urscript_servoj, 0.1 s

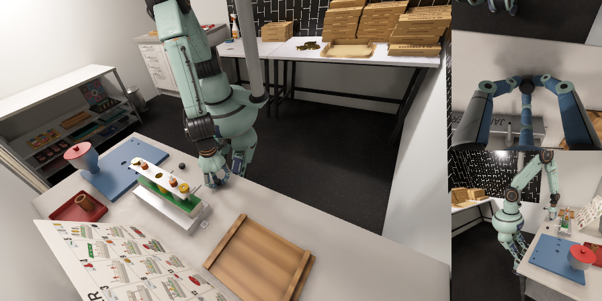R joints -39 33 119 -14 22 -17, 304 271 819, 0 0 -100, 37 93 0, 21, tips 0 -18 146, 16 10 146, -16 9 146. Torso joints 270. Base. Camera 616 687 1397, -52 -56 -65, -62 77 -17
servoj([-0.6807, 0.5828, 2.0790, -0.2394, 0.3832, -0.2937])
rq_move(217)
set_thumb([0.000, -0.018, 0.146])
set_index([0.016, 0.010, 0.146])
set_middle([-0.016, 0.009, 0.146])
set_torso([0.270])
set_base([0.000, 0.000, 0.0000])

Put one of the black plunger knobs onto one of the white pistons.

servoj([-0.6824, 0.5623, 2.0831, -0.2309, 0.3990, -0.3014])
rq_move(244)
set_thumb([0.000, 0.000, 0.138])
set_index([-0.005, -0.002, 0.133])
set_middle([0.006, -0.003, 0.133])
